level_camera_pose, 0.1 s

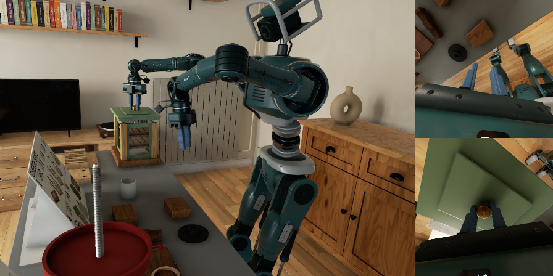R -350 321 1632, 0 100 -1, 93 0 -36, 27. L -59 340 1101, 14 99 -7, 45 0 90, 28. Base. Camera 593, 2 27 96, 100 -6 0
R412580658500600499593500464027 L485585525514599493545500590028 B500500500

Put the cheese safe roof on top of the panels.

R413580658500600499593500463000 L485585525514599493545500589028
